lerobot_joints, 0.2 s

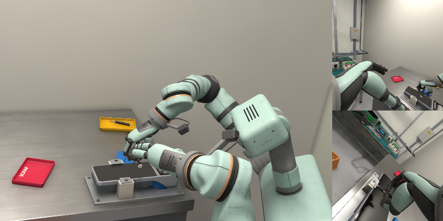R joints 138 60 -74 106 -116 93 -151, 544 -30 1008, 0 0 -100, 91 41 0, 0, tips 14 31 90, 16 46 92, 5 38 53. L joints 71 96 19 103 144 -91 93, 460 267 1198, 12 -83 -54, -98 -3 -18, 81, tips 13 10 103, 18 -89 104, 3 -89 105. Torso joints 67. Base. Camera 408 1052 1641, 6 -91 -40, -99 -12 12
{"right_j1.pos": 138.2, "right_j2.pos": 60.5, "right_j3.pos": -74.5, "right_j4.pos": 106.1, "right_j5.pos": -115.7, "right_j6.pos": 93.2, "right_j7.pos": -151.5, "right_grip.pos": 0, "right_thumb_x.pos": 14.2, "right_thumb_y.pos": 30.5, "right_thumb_z.pos": 89.8, "right_index_x.pos": 16.0, "right_index_y.pos": 45.7, "right_index_z.pos": 91.8, "right_middle_x.pos": 5.3, "right_middle_y.pos": 37.6, "right_middle_z.pos": 53.2, "left_j1.pos": 71.0, "left_j2.pos": 95.8, "left_j3.pos": 18.8, "left_j4.pos": 103.0, "left_j5.pos": 144.0, "left_j6.pos": -90.7, "left_j7.pos": 93.0, "left_grip.pos": 100, "left_thumb_x.pos": 12.7, "left_thumb_y.pos": 10.3, "left_thumb_z.pos": 103.3, "left_index_x.pos": 17.8, "left_index_y.pos": -89.0, "left_index_z.pos": 104.3, "left_middle_x.pos": 3.4, "left_middle_y.pos": -89.5, "left_middle_z.pos": 105.3, "t1.pos": 66.9, "forward.pos": 0.0, "left.pos": 0.0, "turn_left.pos": 0.0}

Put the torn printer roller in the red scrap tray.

{"right_j1.pos": 138.2, "right_j2.pos": 60.6, "right_j3.pos": -74.5, "right_j4.pos": 106.2, "right_j5.pos": -115.7, "right_j6.pos": 93.3, "right_j7.pos": -151.4, "right_grip.pos": 0, "right_thumb_x.pos": 17.0, "right_thumb_y.pos": 48.5, "right_thumb_z.pos": 77.7, "right_index_x.pos": 19.7, "right_index_y.pos": 27.7, "right_index_z.pos": 77.4, "right_middle_x.pos": 5.3, "right_middle_y.pos": 37.7, "right_middle_z.pos": 53.2, "left_j1.pos": 71.0, "left_j2.pos": 96.0, "left_j3.pos": 18.8, "left_j4.pos": 103.0, "left_j5.pos": 144.1, "left_j6.pos": -90.6, "left_j7.pos": 93.1, "left_grip.pos": 100, "left_thumb_x.pos": 12.7, "left_thumb_y.pos": 10.2, "left_thumb_z.pos": 103.3, "left_index_x.pos": 17.8, "left_index_y.pos": -89.0, "left_index_z.pos": 104.3, "left_middle_x.pos": 3.4, "left_middle_y.pos": -89.4, "left_middle_z.pos": 105.3, "t1.pos": 67.0, "forward.pos": 32.4, "left.pos": 44.2, "turn_left.pos": -1.9}
